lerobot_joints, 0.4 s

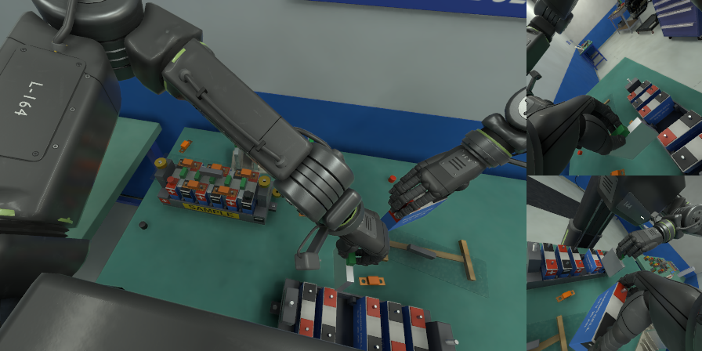R joints 99 65 -104 108 128 -79 -87, 396 -232 1073, 0 0 -100, -55 84 0, 81, tips 13 -14 102, 18 96 101, 4 95 103, -10 89 102, -23 86 87. L joints 108 12 -109 130 67 -37 42, 273 -106 1067, 1 1 -100, -2 100 1, 7, tips 13 -30 104, 20 -50 105, 5 -49 106, -8 -35 47, -18 -35 43. Torso joints 811. Base. Head 12 55. Camera 125 13 1470, 56 12 -82, 21 -98 0
{"right_j1.pos": 98.8, "right_j2.pos": 65.3, "right_j3.pos": -104.4, "right_j4.pos": 108.1, "right_j5.pos": 128.4, "right_j6.pos": -78.9, "right_j7.pos": -87.1, "right_grip.pos": 100, "right_thumb_x.pos": 12.8, "right_thumb_y.pos": -13.6, "right_thumb_z.pos": 101.8, "right_index_x.pos": 18.0, "right_index_y.pos": 96.2, "right_index_z.pos": 100.7, "right_middle_x.pos": 3.8, "right_middle_y.pos": 94.9, "right_middle_z.pos": 102.9, "right_ring_x.pos": -10.3, "right_ring_y.pos": 89.3, "right_ring_z.pos": 101.7, "right_little_x.pos": -23.4, "right_little_y.pos": 86.3, "right_little_z.pos": 86.6, "left_j1.pos": 107.7, "left_j2.pos": 12.4, "left_j3.pos": -109.2, "left_j4.pos": 130.5, "left_j5.pos": 67.4, "left_j6.pos": -36.5, "left_j7.pos": 42.5, "left_grip.pos": 9, "left_thumb_x.pos": 13.2, "left_thumb_y.pos": -29.6, "left_thumb_z.pos": 104.5, "left_index_x.pos": 19.9, "left_index_y.pos": -49.9, "left_index_z.pos": 104.6, "left_middle_x.pos": 5.4, "left_middle_y.pos": -49.0, "left_middle_z.pos": 105.8, "left_ring_x.pos": -8.3, "left_ring_y.pos": -35.3, "left_ring_z.pos": 47.1, "left_little_x.pos": -18.5, "left_little_y.pos": -35.2, "left_little_z.pos": 43.0, "t1.pos": 811.2, "forward.pos": 0.0, "left.pos": 0.0, "turn_left.pos": 0.0, "pan.pos": 12.1, "tilt.pos": 54.9}

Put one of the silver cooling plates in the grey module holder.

{"right_j1.pos": 102.0, "right_j2.pos": 64.9, "right_j3.pos": -107.4, "right_j4.pos": 108.9, "right_j5.pos": 130.0, "right_j6.pos": -78.9, "right_j7.pos": -88.2, "right_grip.pos": 100, "right_thumb_x.pos": 12.3, "right_thumb_y.pos": 10.8, "right_thumb_z.pos": 105.4, "right_index_x.pos": 17.0, "right_index_y.pos": 71.2, "right_index_z.pos": 106.7, "right_middle_x.pos": 3.8, "right_middle_y.pos": 82.3, "right_middle_z.pos": 104.8, "right_ring_x.pos": -10.4, "right_ring_y.pos": 89.1, "right_ring_z.pos": 101.7, "right_little_x.pos": -23.7, "right_little_y.pos": 87.6, "right_little_z.pos": 86.4, "left_j1.pos": 106.2, "left_j2.pos": 7.7, "left_j3.pos": -105.9, "left_j4.pos": 133.2, "left_j5.pos": 62.7, "left_j6.pos": -41.0, "left_j7.pos": 50.9, "left_grip.pos": 0, "left_thumb_x.pos": 14.0, "left_thumb_y.pos": -43.2, "left_thumb_z.pos": 99.6, "left_index_x.pos": 18.9, "left_index_y.pos": -43.9, "left_index_z.pos": 102.4, "left_middle_x.pos": 5.1, "left_middle_y.pos": -41.4, "left_middle_z.pos": 101.7, "left_ring_x.pos": -9.1, "left_ring_y.pos": -36.0, "left_ring_z.pos": 46.3, "left_little_x.pos": -18.3, "left_little_y.pos": -35.3, "left_little_z.pos": 43.1, "t1.pos": 809.6, "forward.pos": 0.1, "left.pos": 0.0, "turn_left.pos": 0.0, "pan.pos": 12.2, "tilt.pos": 54.9}
